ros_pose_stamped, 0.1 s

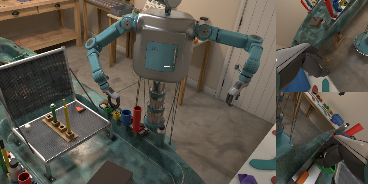R 325 -253 29, -1 0 -100, 34 94 0, 20, tips 12 28 124, 24 60 125, 7 64 125. L 363 459 246, -24 20 -95, -73 61 31, 40, tips 15 -19 124, 24 -74 125, 6 -74 126. Base. Camera 1652 123 1066, -82 -14 -55, -21 98 6
right_pose: {position: {x: 0.3247, y: -0.2535, z: 0.0293}, orientation: {x: -0.172, y: -0.985, z: -0.001, w: 0.003}}
right_gripper: {position: 0.0196}
right_thumb: {thumb_x: 0.0122, thumb_y: 0.0276, thumb_z: 0.1240}
right_index: {index_x: 0.0238, index_y: 0.0604, index_z: 0.1249}
right_middle: {middle_x: 0.0068, middle_y: 0.0639, middle_z: 0.1253}
left_pose: {position: {x: 0.3633, y: 0.4589, z: 0.2457}, orientation: {x: 0.419, y: -0.894, z: -0.142, w: 0.065}}
left_gripper: {position: 0.0398}
left_thumb: {thumb_x: 0.0154, thumb_y: -0.0192, thumb_z: 0.1244}
left_index: {index_x: 0.0235, index_y: -0.0742, index_z: 0.1254}
left_middle: {middle_x: 0.0060, middle_y: -0.0738, middle_z: 0.1256}
base: {forward: 0.0000, left: 0.0000, turn_left: 0.000}

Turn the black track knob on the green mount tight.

right_pose: {position: {x: 0.3270, y: -0.2541, z: 0.0293}, orientation: {x: -0.302, y: -0.953, z: -0.001, w: 0.001}}
right_gripper: {position: 0.0042}
right_thumb: {thumb_x: 0.0191, thumb_y: 0.0524, thumb_z: 0.1160}
right_index: {index_x: 0.0219, index_y: 0.0511, index_z: 0.1216}
right_middle: {middle_x: 0.0057, middle_y: 0.0503, middle_z: 0.1198}
left_pose: {position: {x: 0.3639, y: 0.4589, z: 0.2452}, orientation: {x: 0.419, y: -0.894, z: -0.143, w: 0.066}}
left_gripper: {position: 0.0397}
left_thumb: {thumb_x: 0.0155, thumb_y: -0.0198, thumb_z: 0.1240}
left_index: {index_x: 0.0236, index_y: -0.0742, index_z: 0.1254}
left_middle: {middle_x: 0.0060, middle_y: -0.0732, middle_z: 0.1251}
base: {forward: 0.0001, left: -0.0001, turn_left: 0.000}
